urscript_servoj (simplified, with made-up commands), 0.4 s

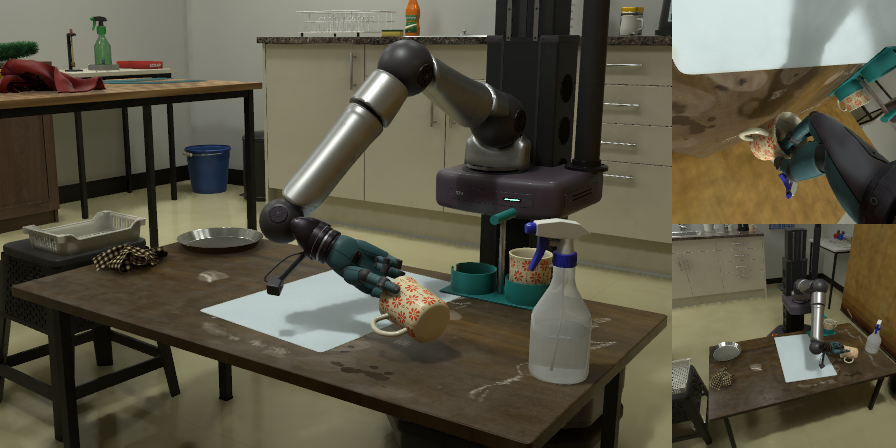R joints 3 71 -15 66 67 97 94, 600 106 524, 28 96 -4, -77 20 -60, 1, tips 14 36 124, 23 49 125, 6 54 126, -10 40 60, -21 40 54. Torso joints 329. Base. Camera 1644 780 916, -78 -59 -22, -60 80 0
servoj([0.0525, 1.2327, -0.2608, 1.1604, 1.1735, 1.6925, 1.6470])
rq_move(253)
set_thumb([0.014, 0.036, 0.124])
set_index([0.023, 0.049, 0.125])
set_middle([0.006, 0.054, 0.126])
set_ring([-0.010, 0.040, 0.060])
set_little([-0.021, 0.040, 0.054])
set_torso([0.329])
set_base([0.000, 0.000, 0.0000])

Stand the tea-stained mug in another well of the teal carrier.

servoj([-0.0239, 1.0173, -0.3887, 1.4460, 1.0474, 1.6675, 1.8420])
rq_move(254)
set_thumb([0.018, 0.053, 0.117])
set_index([0.021, 0.043, 0.122])
set_middle([0.006, 0.044, 0.121])
set_ring([-0.010, 0.042, 0.056])
set_little([-0.021, 0.041, 0.052])
